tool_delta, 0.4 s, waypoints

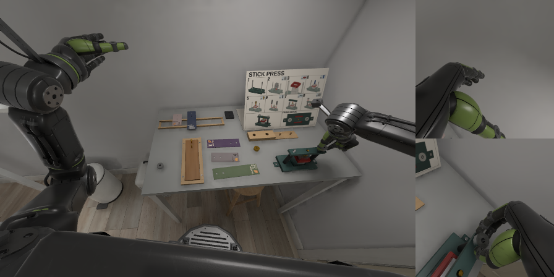R 468 453 326, -1 100 1, 96 0 27, 18, tips 14 28 124, 25 61 126, 6 62 125, -10 43 56, -22 42 51. L -252 121 420, 61 5 79, 79 -4 -61, 96, tips 15 12 123, 21 -106 124, 4 -106 125, -13 -107 122, -28 -104 102. Base. Camera 578, 0 77 63, 100 0 0

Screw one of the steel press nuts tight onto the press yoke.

R500499499498499608485t505519494i496486495m500491496r500500500l500500500 L500499500500500500500 B500500500
